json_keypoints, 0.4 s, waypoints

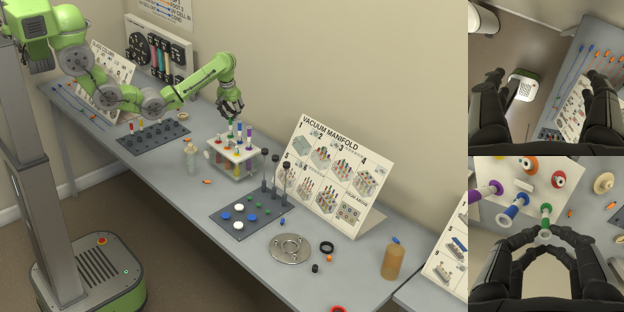R 634 -309 209, 20 7 -98, -42 91 -3, 9, tips 19 -13 146, 18 12 147, -18 6 144, -18 -6 144. L 122 687 284, 0 -1 -100, 95 32 0, 126, tips 18 74 147, 18 -74 147, -18 -74 147, -18 74 147. Base. Camera -418 -1652 1204, 51 64 -58, 78 -62 0
{"right": {"points": [609.6, -316.8, 326.5, 640.0, -322.1, 209.6, 627.6, -295.7, 208.9], "thumb": [18.6, -13.3, 146.1], "index": [18.4, 11.9, 146.7], "middle": [-18.4, 5.8, 144.1], "ring": [-18.4, -6.3, 143.8]}, "left": {"points": [121.8, 687.3, 404.4, 190.7, 710.2, 284.2, 52.4, 663.0, 284.7], "thumb": [18.4, 74.0, 146.6], "index": [18.4, -74.1, 146.5], "middle": [-18.4, -74.1, 146.5], "ring": [-18.4, 74.1, 146.5]}, "base": [0.0, 0.0, 0.000]}

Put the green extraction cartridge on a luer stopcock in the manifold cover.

{"right": {"points": [609.8, -316.6, 325.9, 640.6, -322.5, 209.1, 627.7, -295.1, 208.3], "thumb": [18.6, -14.7, 146.0], "index": [18.4, 12.9, 146.7], "middle": [-18.4, 6.9, 144.1], "ring": [-18.4, -7.3, 143.9]}, "left": {"points": [121.4, 687.4, 404.4, 190.6, 710.3, 284.2, 52.3, 663.1, 284.5]}, "base": [0.1, 0.0, 0.000]}
